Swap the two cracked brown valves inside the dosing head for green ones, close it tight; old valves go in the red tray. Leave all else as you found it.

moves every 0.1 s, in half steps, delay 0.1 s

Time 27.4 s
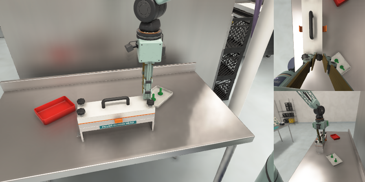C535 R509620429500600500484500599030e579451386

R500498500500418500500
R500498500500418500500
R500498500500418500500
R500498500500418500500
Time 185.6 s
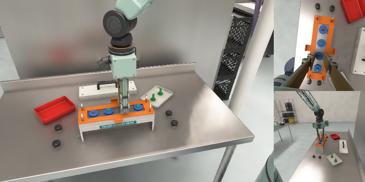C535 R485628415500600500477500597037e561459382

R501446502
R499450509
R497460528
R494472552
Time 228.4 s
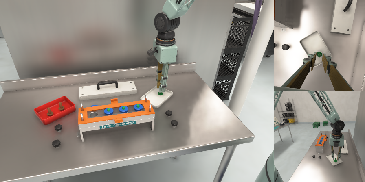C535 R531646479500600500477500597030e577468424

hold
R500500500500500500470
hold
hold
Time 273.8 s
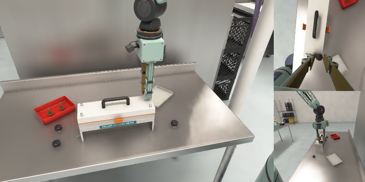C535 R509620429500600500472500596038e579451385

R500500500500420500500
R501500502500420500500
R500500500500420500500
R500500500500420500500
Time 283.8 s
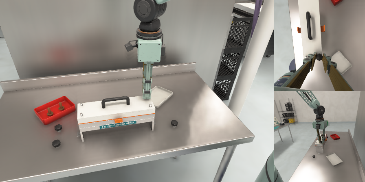C535 R509620429500600500505500600030e579451385

R500500500500580500500
R500500500500580500500
R500500500500580500500
R500500500500582500500
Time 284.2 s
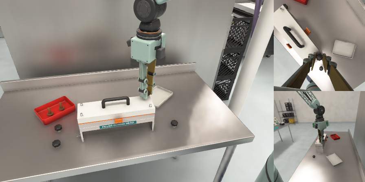C535 R509620429500600500561500579030e579451386

R500500500500582500500
R500500500500580500500
R500500500500580500500
R500500500500580500500
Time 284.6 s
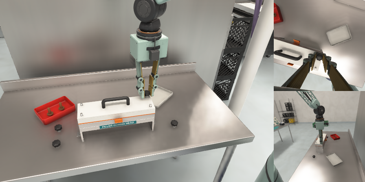C535 R509620429500600500595500531030e579451386

R500500500500580500500
R500500500500580500500
R500500500500580500500
R500500500500580500500
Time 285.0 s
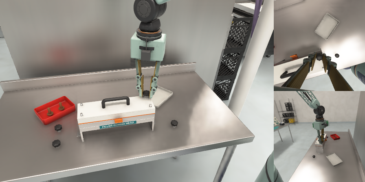C535 R509620429500600500596500472030e579451386

R500500500500580500500
R500500500500580500500
R500500500500580500500
R500500500500580500500
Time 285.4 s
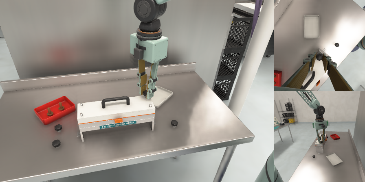C535 R509620429500600500564500423030e579451386

R500500500500580500500
R500500500500580500500
R500500500500580500500
R500500500500580500500
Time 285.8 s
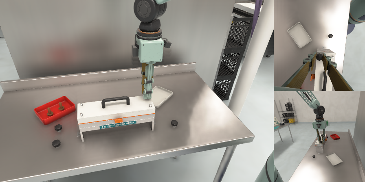C535 R509620429500600500509500400030e579451386

R500500500500574500500
R500500500500546500500
R500500500500518500500
hold
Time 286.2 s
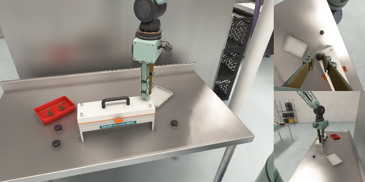C535 R509620429500600500466500406030e579451386

hold
R500500500500466500510
R500500500500432500508
R500500500500416500500
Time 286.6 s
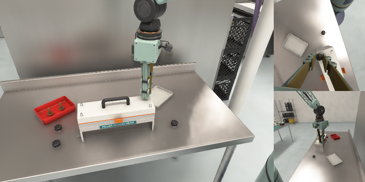C535 R509620429500600500482500402030e579451386

R500500500500418500500
R500500500500418500500
R500500500500418500500
R500500500500418500500
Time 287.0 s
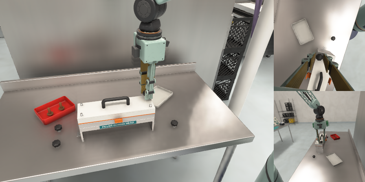C535 R509620429500600500542500409038e579451386

R500500500500418500500
R500500500500418500500
R500500500500418500500
R500500500500418500500
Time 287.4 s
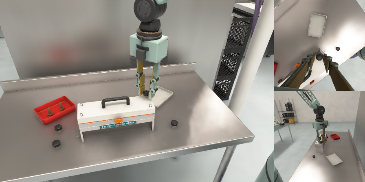C535 R509620429500600500587500450038e579451386

R500500500500418500500
R500500500500418500500
R500500500500418500500
R500500500500418500500
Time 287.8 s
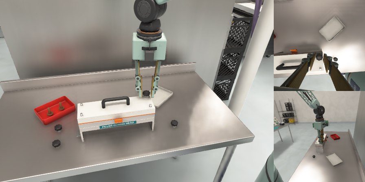C535 R509620429500600500600500509038e579451386

R500500500500420500500
R500500500500420500500
R500500500500418500500
R500500500500418500500
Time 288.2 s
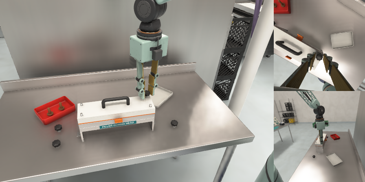C535 R509620429500600500577500564038e579451386

R500500500500418500500
R500500500500418500500
R500500500500418500500
R500500500500418500500
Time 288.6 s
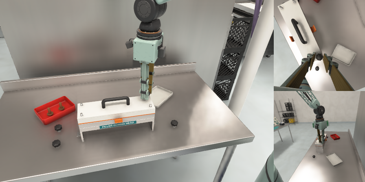C535 R509620429500600500526500597038e579451386

R500500500502418499500
R500500500502418499500
R500500500500418500500
R500500500500418500500
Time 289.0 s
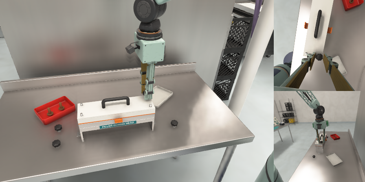C535 R509620429500600500465500594038e579451385

R500500500500420500500
R500500500500418500500
R498500501500418500500
R500500500500418500500
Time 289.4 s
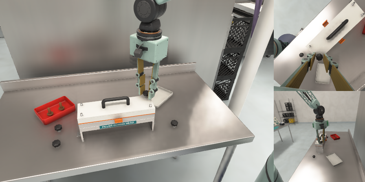C535 R509620429500600500418500557038e579451385

R500500500500420500500
R500500500500420500500
R500500500500418500500
R500500500500418500500
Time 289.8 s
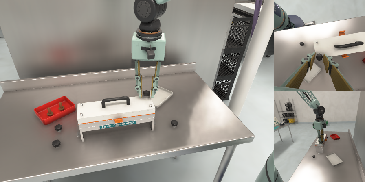C535 R509620429500600500400500500038e579451385

R500500500500418500500
R500500500500418500500
R500500500500428500462
R500500500500486500500
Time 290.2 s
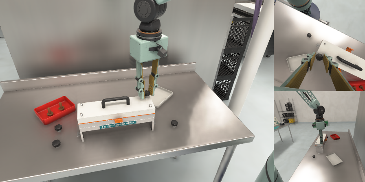C535 R509620429500600500418500443038e579451385

R500500500500548500500
R500500500500578500500
R500500500500580500500
R500500500500580500500
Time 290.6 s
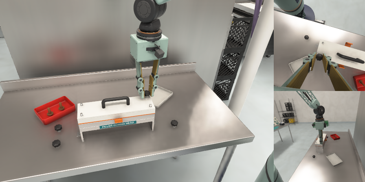C535 R509620429500600500404500472030e579451385

R500500500500582500500
R500500500500582500500
R500500500500580500500
R500500500500580500500
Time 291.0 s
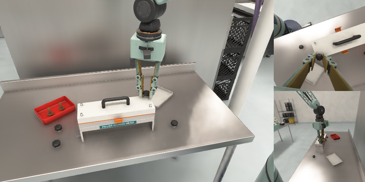C535 R509620429500600500405500531030e579451386

R500500500500580500500
R500500500500580500500
R500500500500580500500
R500500500500580500500
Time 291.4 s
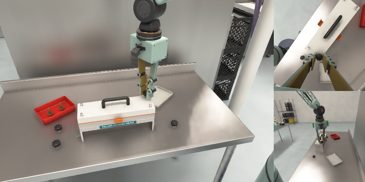C535 R509620429500600500439500579030e579451386

R500500500500582500500
R500500500500582500500
R500500500500580500500
R500500500500580500500
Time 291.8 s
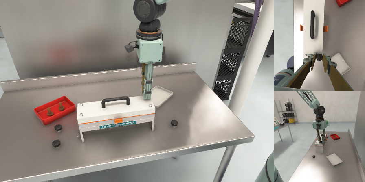C535 R509620429500600500495500600030e579451386

R500500500500580500500
R500500500500582500500
R500500500500582500500
R500500500500580500500
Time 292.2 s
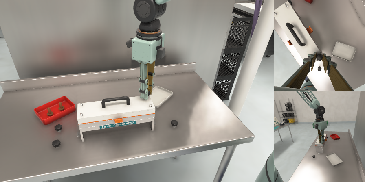C535 R509620429500600500552500585030e579451386

R500500500500580500500
R500500500500580500500
R500500500500580500500
R500500500500580500500
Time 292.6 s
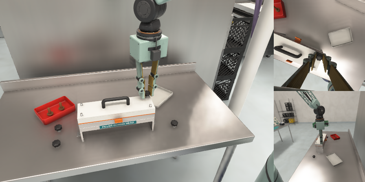C535 R509620429500600500591500541030e579451386

R500500500500582500500
R500500500500582500500
R500500500500580500500
R500500500500580500500
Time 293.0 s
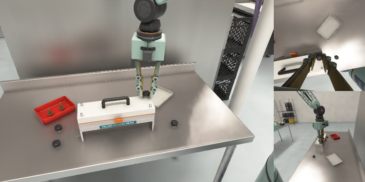C535 R509620429500600500598500482030e579451386

R500500500500580500500
R500500500500580500500
R500500500500582500500
R500500500500584500500
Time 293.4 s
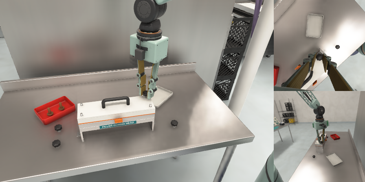C535 R509620429500600500572500431030e579451386

R500500500500578500500
R500500500500552500500
hold
R500500500500506500500
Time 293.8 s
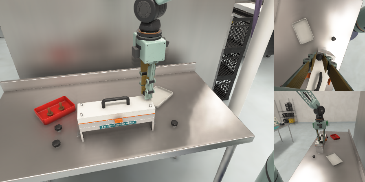C535 R509620429500600500536500407030e579451386

hold
R500500500500504500515
hold
hold
hold
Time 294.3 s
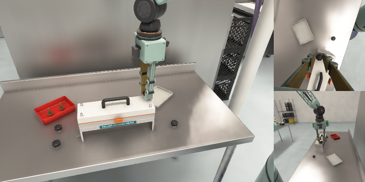C535 R509620429500600500535500406043e579451386

R500496500500500500500
R500478500500498500500
R497460499500492500500
R492450496500468500500
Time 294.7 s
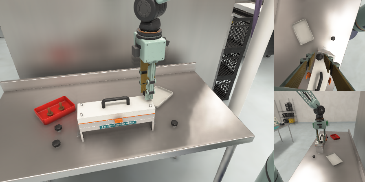C535 R509619429500600500535500406045e580450385

R480450492500444500500
R457454478499430498500
R432460466499426498500
R413474459499424498500
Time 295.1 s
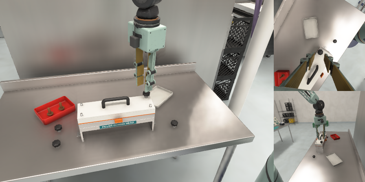C535 R504608427500600500565501424045e583448381

R406484457500424500500
R401494455499424503500
R402498452499422503500
R403504454499422503500
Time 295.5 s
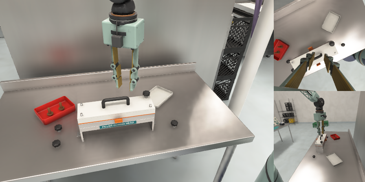C535 R485603418501600501596499471045e573452378

R403510454499424503500
R401516455499424503500
R403518454499422503500
R405524456499422503500
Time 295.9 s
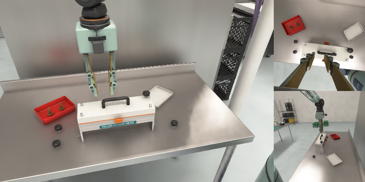C535 R464604408501600501596498528045e559459375

R405532456497424503500
R405538456497424503500
R408544459499422504500
R413552459499424504500
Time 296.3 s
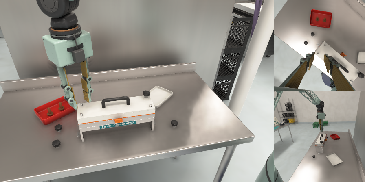C535 R444610399502600500565498576045e543469372

R418560462497424505500
R425574466497424505500
R436580473499424504500
R453586478499426504500
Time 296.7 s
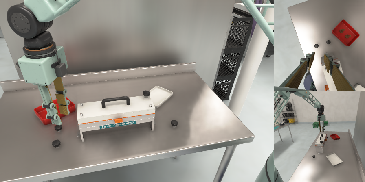C535 R427622391502600500514500599045e528482370

R468588485499432504500
R485572494499456504500
R496550499499480504500
R500526500499494504500
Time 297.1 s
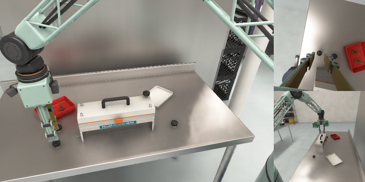C535 R420639387502600500468500595045e518493369

hold
hold
hold
R500500500500500500500
